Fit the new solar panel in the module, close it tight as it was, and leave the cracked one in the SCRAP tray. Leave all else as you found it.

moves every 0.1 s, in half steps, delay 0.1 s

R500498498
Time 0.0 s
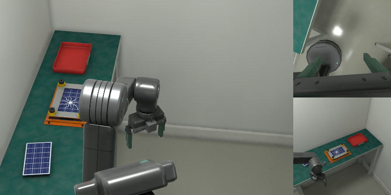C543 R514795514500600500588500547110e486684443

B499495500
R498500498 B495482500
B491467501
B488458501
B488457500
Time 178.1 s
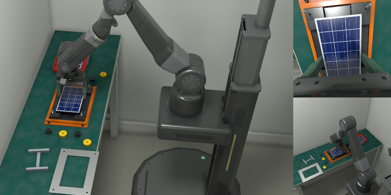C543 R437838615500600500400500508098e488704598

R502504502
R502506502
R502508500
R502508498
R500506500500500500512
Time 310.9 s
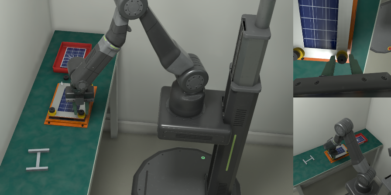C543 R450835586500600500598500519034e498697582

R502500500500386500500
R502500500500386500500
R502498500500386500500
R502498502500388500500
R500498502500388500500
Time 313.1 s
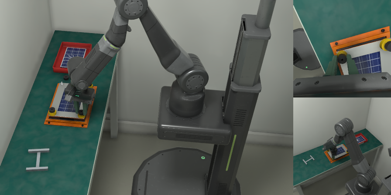C543 R450835586500600500407500536023e498697582

R500500500500608500500
R500500500500608500500
R500500502500606500500
R500500502500606500500
R502500502500608500500
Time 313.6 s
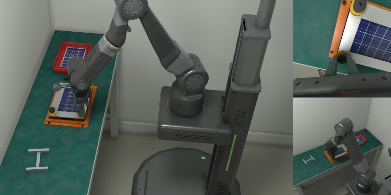C543 R450835586500600500481500598023e498697582

R500500502500608500500
R500500502500608500500
R500500502500608500500
R502500502500606500500
R502500502500606500500
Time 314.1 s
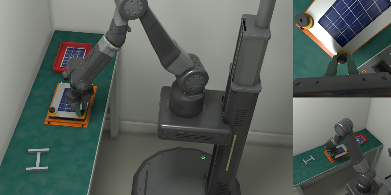C543 R450835586500600500574500567023e498697582

R502500502500608500500
R502500502500608500500
R502500502500608500500
R502500502500608500500
R502500502500604500500
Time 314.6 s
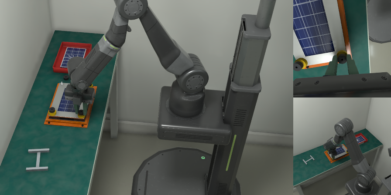C543 R450835586500600500596500472023e498697582

R502500502500586500500
R502500502500566500500
R502500502500548500500
R502500502500534500500
R502500502500520500500
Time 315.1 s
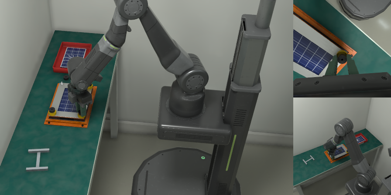C543 R450835586500600500560500420023e498697582

hold
hold
R502500502500514500500
R502500502500524500500
R502500502500522500500
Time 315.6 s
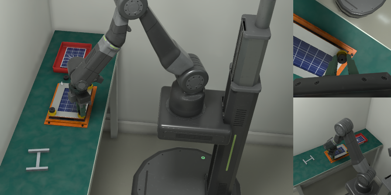C543 R450835586500600500551500414023e498697582

R502500502500514500500
R502500502500508500500
hold
R502500502500504500500
hold
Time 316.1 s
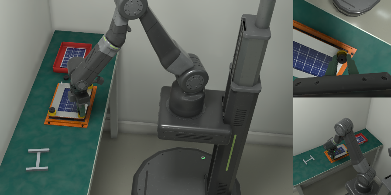C543 R450835586500600500544500410023e498697582

R502500502500502500523
hold
hold
hold
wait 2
R502494500
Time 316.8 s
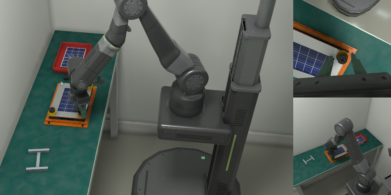C543 R450835586500600500543500410046e498698582

R502478500500496500500
R502462502500488500500
R498466516500476500500
R494480536500466500500
R493492566500458500500
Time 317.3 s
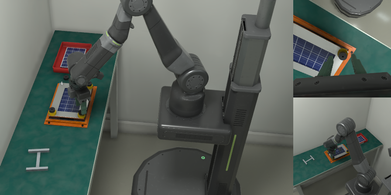C543 R450829588500600500551500414046e502695584

R489496590500450500500
R487498602500446500500
R485500604500446500500
R485500606500446502500
R485498606502446502500
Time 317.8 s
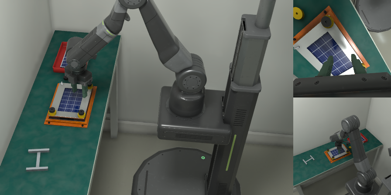C543 R446828611500600499584499446046e499695596

R487498606502446500500
R487502604502446500500
R485516602502452500500
R487530596500462500500
R491534572500472500500
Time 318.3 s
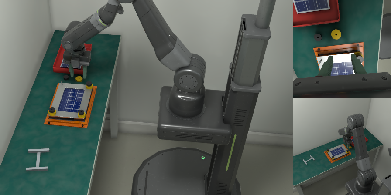C543 R441830640500600500600500493046e494700612

R496530546502482502500
R498516520
hold
R500498498
R502498498500500500500
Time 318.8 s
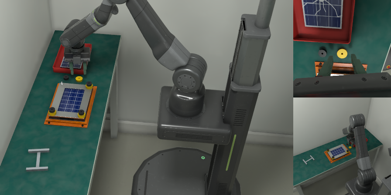C543 R440836652500600500600500507046e489706619

hold
R502500498
R500506498
R500514500
R502528500
R502536500
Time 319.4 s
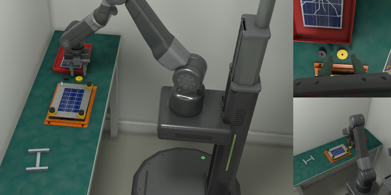C543 R439839652500600500600500507046e488707620

R502532500
R502520500
R502510498
R502504498
hold
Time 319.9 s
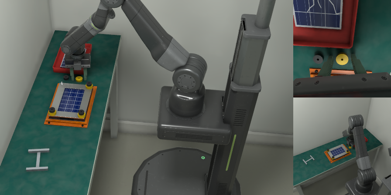C543 R440845652500600500600500507046e484711621

hold
R500498500500500500479
hold
hold
hold
hold
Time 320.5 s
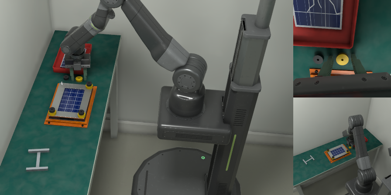C543 R440845652500600500600500507042e484711621

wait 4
R502500498
R502500496
hold
hold
hold
R498476494500488500500
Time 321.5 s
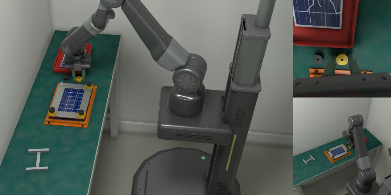C543 R440845652500600500600500507030e484711621

R494452490500472500500
R482432478502444500500
R472430466502416500500
R460450454500400500500
R451478448500396500500
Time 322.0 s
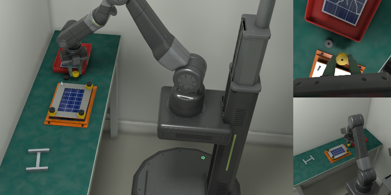C543 R436833647500600501588500547030e489705616

R453496448500396500500
R460500454500400500500
R472506468500420500500
R484512480500444500500
R494510490500472500500
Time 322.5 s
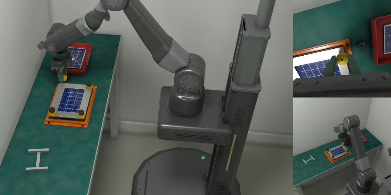C543 R424831635500600500517500599030e485707609

hold
hold
R502498500500500500500
hold
R500502502
R500504502498500502500
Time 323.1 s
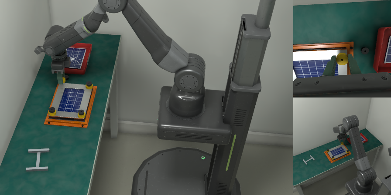C543 R423832634500600500504500600030e484708608

R500506502
R502508500500500500500
R502510498
R502512498
R500512500
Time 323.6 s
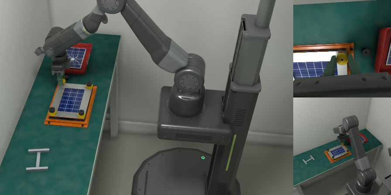C543 R423835634500600500504500600030e483709609

R502510500
R502508500
R502508500500500500516
R502506500
hold
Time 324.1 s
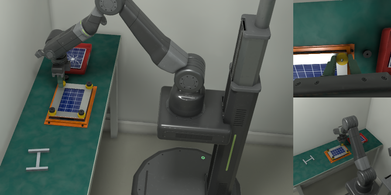C543 R423838634500600500504500600030e481711609

hold
hold
hold
R500478498500484500500
R500458500500464500492
R502458506500440502500
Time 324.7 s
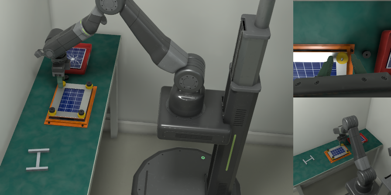C543 R423835634500600500495500600046e482711609

R504474514500420500500
R504488532500412500500
R507496552500408500500
R509508566500408500500
R509518566500414500500
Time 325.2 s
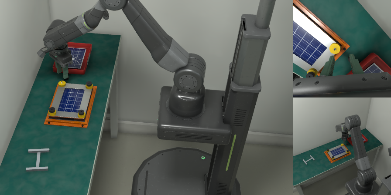C543 R424831643500600499426501568038e485708612

R506526550502432500500
R506526530502454502500
R504516514500476502500
hold
hold
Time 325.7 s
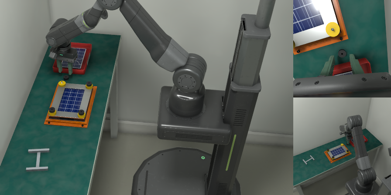C543 R425836653500600499404500527038e482712620

hold
R502504498
R502514498502500500500
R500526498
R500534496
R502530496
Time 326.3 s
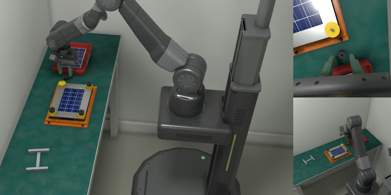C543 R425840653500600500404500528038e480714620

R502518498
R502508500
R502504500
hold
hold
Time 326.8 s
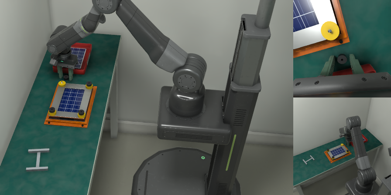C543 R425845652500600500404500528038e478717620

R502498498500500500479
hold
hold
hold
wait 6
R500476496500490500500
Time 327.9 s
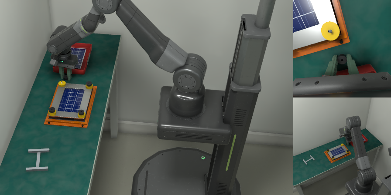C543 R425845652500600500404500528023e478717620

R500452490500476500500
R500434478500450500500
R500432466500424500500
R498452452500410500500
R495480444500406500500
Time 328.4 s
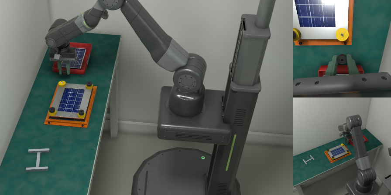C543 R424832648500600500400500491023e484710616

R495496446500404500500
R498500454500408500500
R500504466500428500500
R500508480500452500500
R500508492498476500500
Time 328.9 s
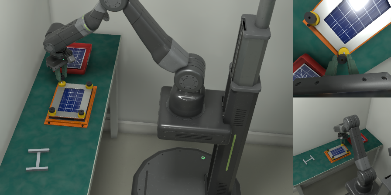C543 R423831635500600501440500420023e485707609

hold
hold
hold
hold
R502502498502500500500
R502506498
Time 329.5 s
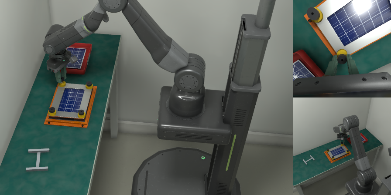C543 R423832634500600500449500414023e484708609

R502508498
R502506500
R502506500
R502506500
hold
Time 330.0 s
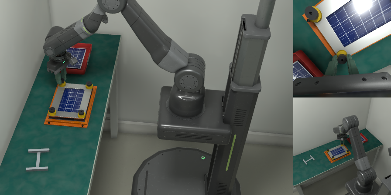C543 R423834634500600500449501414024e483709609

hold
R502500500500548502500
R502500500500598502500
R502500500500618500500
R502500500500618500500
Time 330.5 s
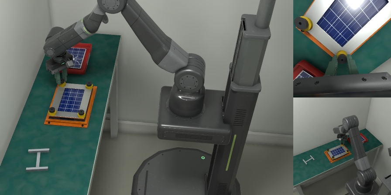C543 R423834634500600500422500438023e483709609

R502500500500618500500
R502500500500618500500
R502500500500618500500
R502500500500618500500
R502500500500620500500
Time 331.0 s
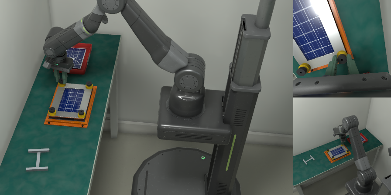C543 R423834634500600501410500544023e483709609

R502500500500620500500
R502500500500618500500
R504500498500618500500
R504500498500618500500
R502500498500618500500
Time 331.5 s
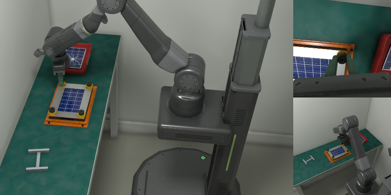C543 R423834634501600500501500600023e483709609

R502500498500618500500
R502500498500618500500
R502500498500618500500
R502500498500620500500
R502500498500620500500
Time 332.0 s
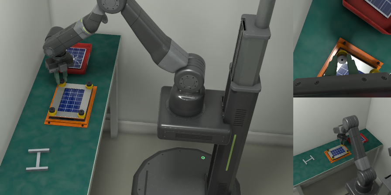C543 R423834634500600500590500543023e483709609

R502500498500618500500
R502500498500618500500
R502500498500618500500
R500500498500618500500
R500500498500612500511
